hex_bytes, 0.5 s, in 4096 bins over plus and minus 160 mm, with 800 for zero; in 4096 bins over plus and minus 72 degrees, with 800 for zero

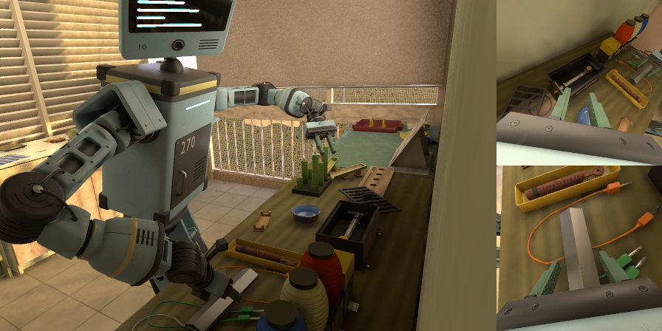R -99 577 699, 32 81 49, 84 0 -55, 73. L 265 340 1128, 14 64 -75, -99 1 -17, 32. Base. Camera 609, -2 32 95, 100 6 0

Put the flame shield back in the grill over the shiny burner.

7C27FE85C800800800B3B800800800800800800B56800800800
